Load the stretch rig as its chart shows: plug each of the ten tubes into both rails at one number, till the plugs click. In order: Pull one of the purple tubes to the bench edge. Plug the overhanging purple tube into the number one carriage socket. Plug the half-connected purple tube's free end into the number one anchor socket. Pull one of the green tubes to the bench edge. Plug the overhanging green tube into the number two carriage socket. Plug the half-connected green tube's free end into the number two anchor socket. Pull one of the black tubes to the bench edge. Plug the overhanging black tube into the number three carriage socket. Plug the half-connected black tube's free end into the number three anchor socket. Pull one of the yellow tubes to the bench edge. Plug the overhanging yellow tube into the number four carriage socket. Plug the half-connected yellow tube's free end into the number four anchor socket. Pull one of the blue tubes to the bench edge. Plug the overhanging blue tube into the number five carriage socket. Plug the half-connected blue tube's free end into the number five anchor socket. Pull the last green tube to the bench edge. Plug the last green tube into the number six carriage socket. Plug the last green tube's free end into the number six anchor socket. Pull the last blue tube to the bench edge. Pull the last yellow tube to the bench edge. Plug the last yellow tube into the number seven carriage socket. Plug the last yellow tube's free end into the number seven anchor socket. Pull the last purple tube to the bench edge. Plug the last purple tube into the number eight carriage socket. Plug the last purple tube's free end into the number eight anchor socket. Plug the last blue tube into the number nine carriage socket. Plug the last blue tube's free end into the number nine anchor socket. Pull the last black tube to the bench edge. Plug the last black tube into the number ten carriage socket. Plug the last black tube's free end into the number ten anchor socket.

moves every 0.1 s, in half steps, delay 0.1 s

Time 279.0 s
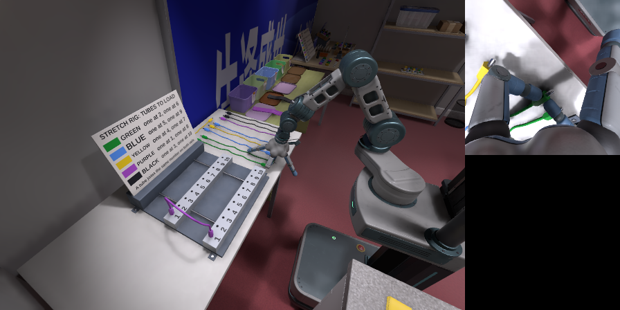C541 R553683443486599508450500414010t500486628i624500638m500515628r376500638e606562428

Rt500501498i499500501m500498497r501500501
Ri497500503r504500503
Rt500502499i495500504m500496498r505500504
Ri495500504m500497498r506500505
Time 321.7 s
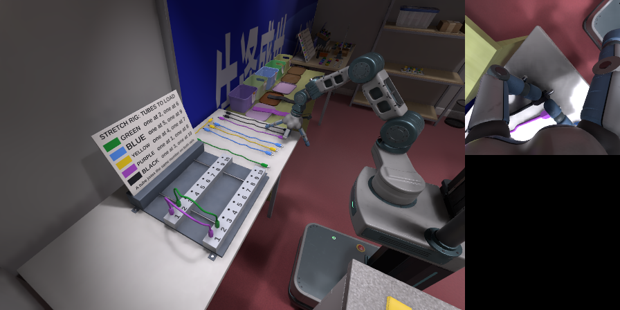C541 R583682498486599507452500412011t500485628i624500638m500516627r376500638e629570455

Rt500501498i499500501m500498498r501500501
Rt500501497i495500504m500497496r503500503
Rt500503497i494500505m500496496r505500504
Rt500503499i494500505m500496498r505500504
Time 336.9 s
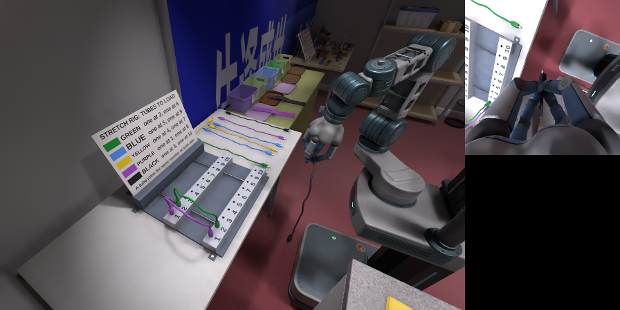C541 R574628392485599505565514425005t500491657i511500657m500514659r487500659e645547420

R426538385498478500500
R426538387496480498500
R420538397492484498500e407528430
R412536412488488496500
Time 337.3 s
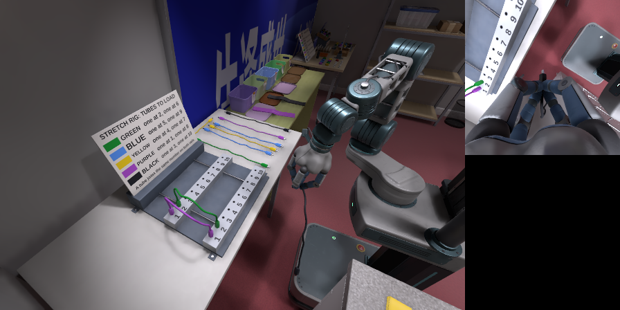C541 R559636367486599503576513436005t500491657i511500657m500514659r487500659e622549406

R405534438478494494500
R393532460470500491500
R384526484464510491500
R378520502460516491500
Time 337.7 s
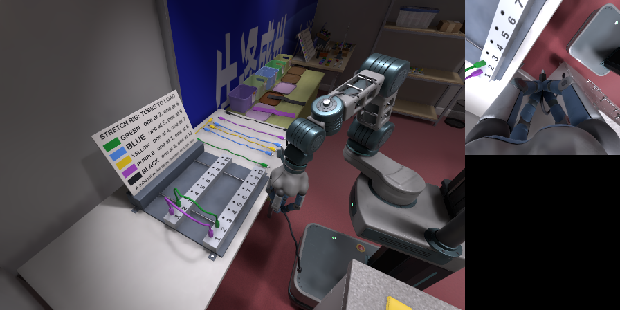C541 R537644351493599488579498439005t500491657i511500657m500514659r487500659e597559396

R374512522460522493500
R373504536460526493500
R377500544462528495500
R385502546464526495500
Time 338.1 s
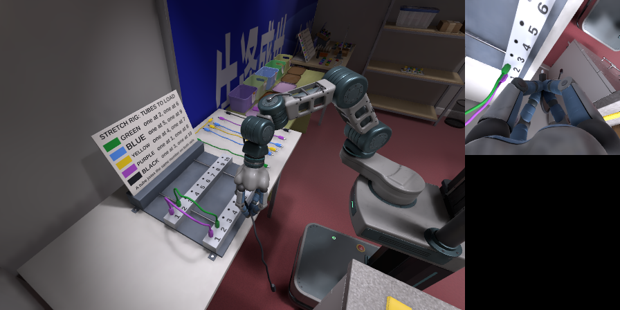C541 R515646353495594466570479432005t500491657i511500657m500514659r487500659e581567400

R421518535474520496500
R456534523486512498500
R484526512
R494508508
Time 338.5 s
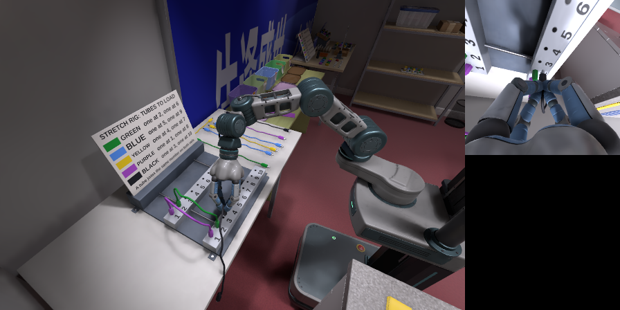C541 R498650359492587451560465428005t500491657i511500657m500514659r487500659e566577406

hold
hold
R500500502
hold
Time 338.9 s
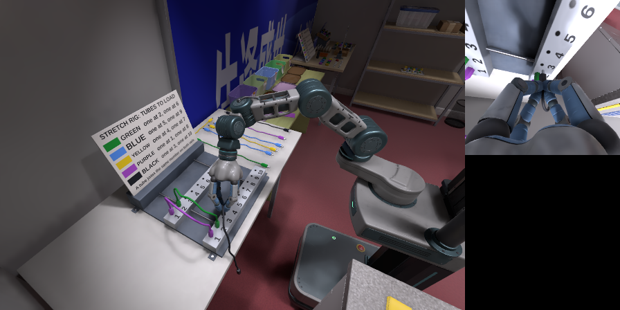C541 R498651359491587451559465428005t500491657i511500657m500514659r487500659e566577406

hold
R500500502
hold
hold
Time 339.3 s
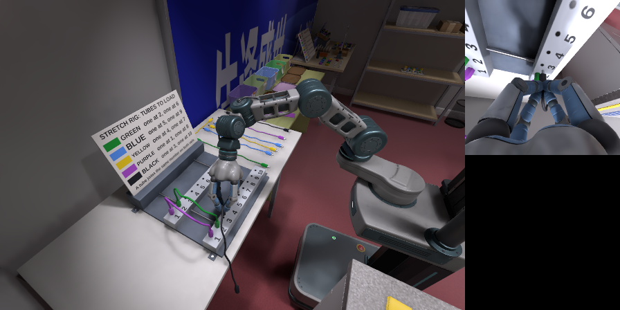C541 R497651359491587451559465428005t500491657i511500657m500514659r487500659e566577406

hold
R498510504
R498518508
R498520502
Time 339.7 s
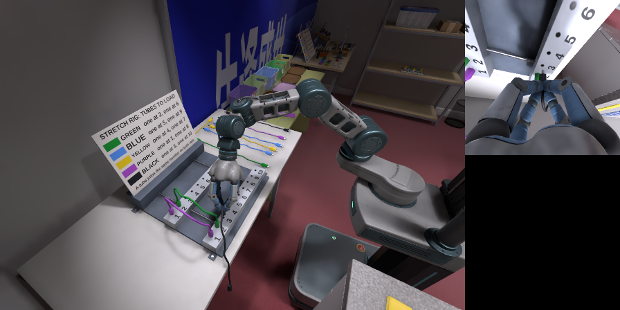C541 R497652360492587451559465428005t500491657i511500657m500514659r487500659e566578407

R498516494
R500514496
R502514506
R504518510
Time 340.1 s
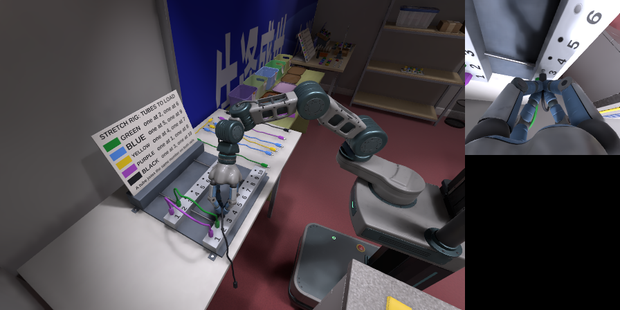C541 R497655359491587451560465428005t500491657i511500657m500514659r487500659e565579406

R502526506
R502534502
R502536502
R502532502
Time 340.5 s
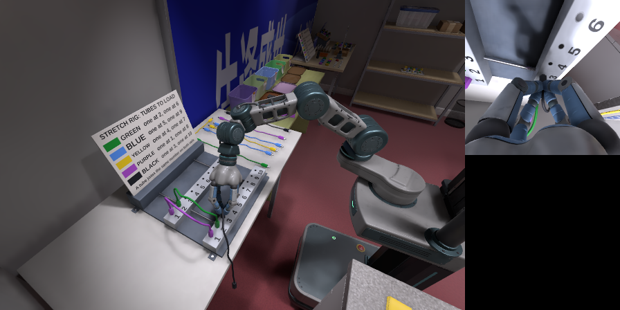C541 R497658361491586450560465428005t500491657i511500657m500514658r487500658e566580407

hold
hold
R500514500
R500504500
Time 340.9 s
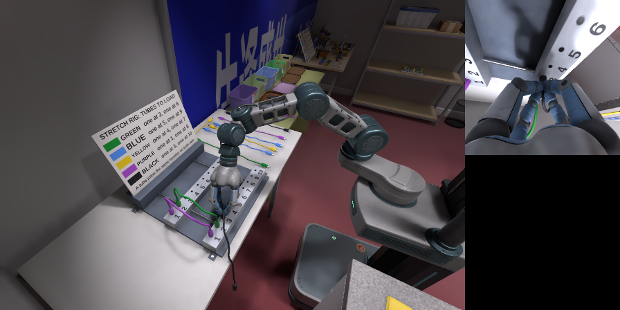C541 R497659361490586450560465428005t500491657i511500657m500515658r487500658e566580407

R500496500
R502488500
hold
R500492500
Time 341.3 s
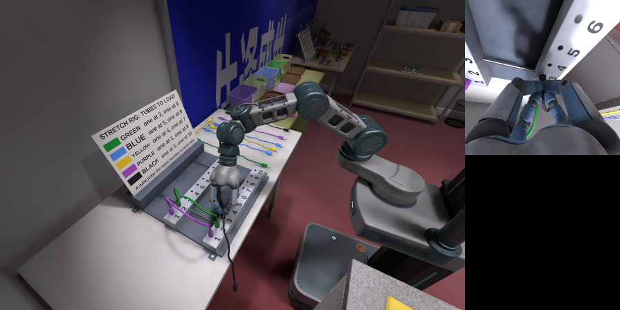C541 R497658361491587451559465428005t500491657i511500658m500515658r487500658e566580407

R500494500
hold
hold
Rt500503498i494500497m500492496r509500496
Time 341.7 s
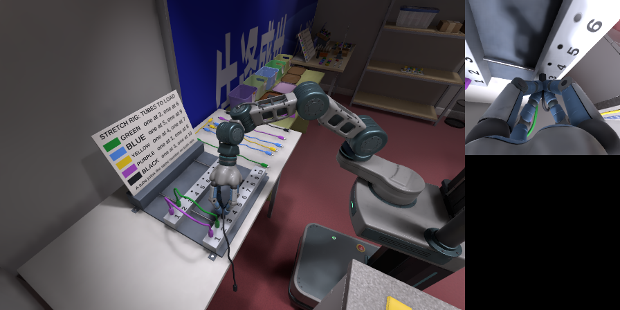C541 R497658361492587451559465428005t500491657i511500658m500515658r487500659e566580407

Rt500495499i503500498m500500497r500500497
Rt500486500i512500500m500509499r490500499
Rt500485500i515500500m500511499r487500499
Rt500488501i512500501m500510500r488500500
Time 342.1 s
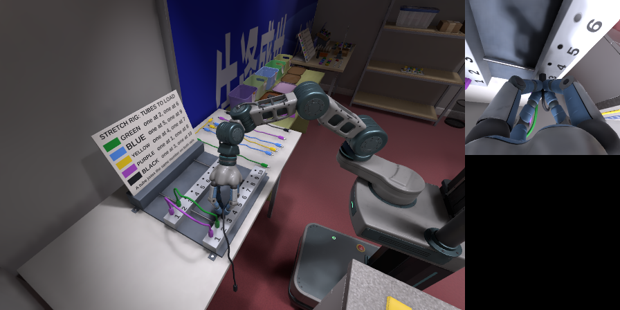C541 R497658361491587451559465428013t500485657i515500657m500518658r484500658e566579407

Rm500506500r493500500
Rm500502500r498500500
hold
hold
hold
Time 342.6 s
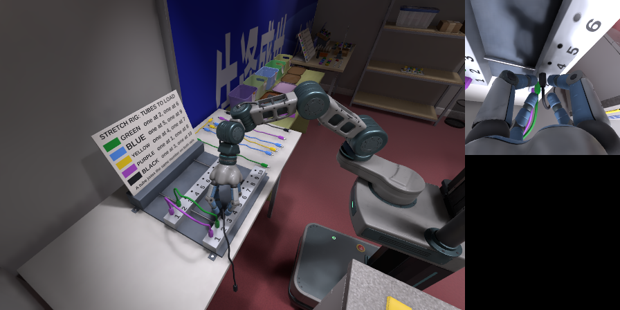C541 R497657361491587451559465428034t500474658i526500658m500527657r474500658e566579407

R502498504
R504494508
R506486518
R510478528
R517474532
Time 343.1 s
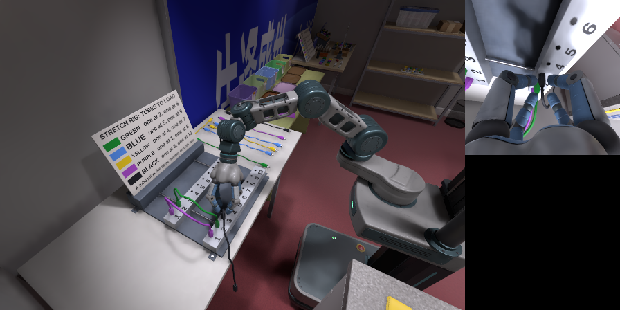C541 R498656363491587451559465428034t500474658i526500658m500527657r474500658e567578408

R527474530500504500500
R546486511500512500500e556470517
R570500487500524500500e584456505
R591514464498532500500
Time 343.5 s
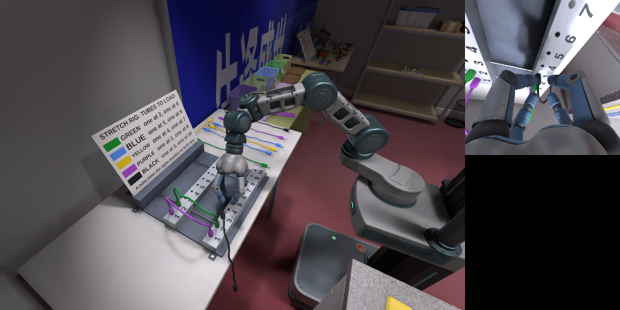C541 R504651368489587451557465425034t500473658i526500658m500527657r474500658e574573412

R603522448498538502500
R601532442498542502500
R589538440498544502500
R569548441498544502500
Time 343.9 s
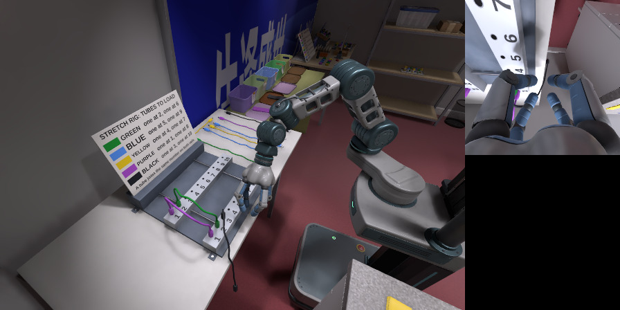C541 R525657357474585455532464412034t500473658i527500658m500527657r474500658e599561406

R547558439496544504500
R527564440496544504500
R511568440494544504500
R503558448494536506500
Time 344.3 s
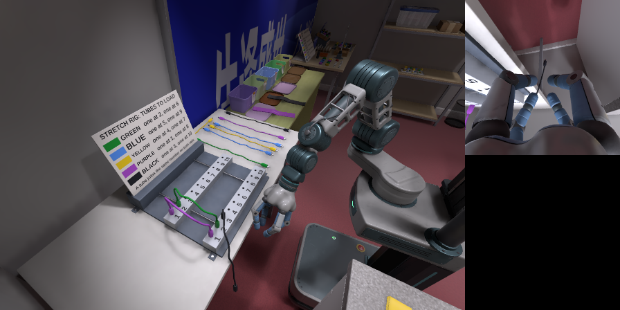C541 R533669345458583463503461408034t500473658i527500658m500527657r474500658e600562393

R501542462496524506500
R500522478498514504500
hold
hold
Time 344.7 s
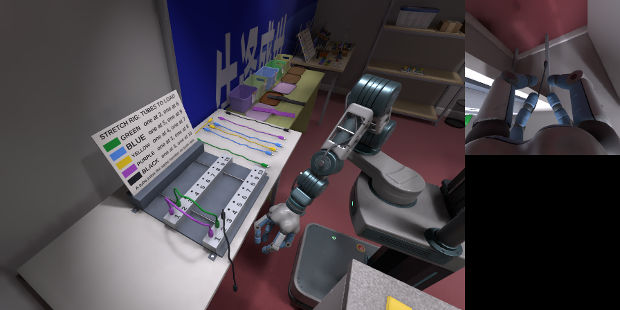C541 R533676338450581468491459409034t500473658i527500658m500527657r474500658e599566386

R500500500
hold
hold
hold
R494508494500506498500
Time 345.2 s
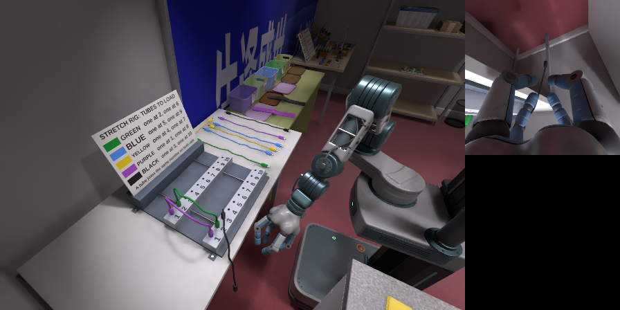C541 R533677338450581468490459410034t500473658i527500658m500527657r474500658e599566385

R488518484500514498500
R475534470502524496500
R467548459502534496500
R461556451502540496500e473560422
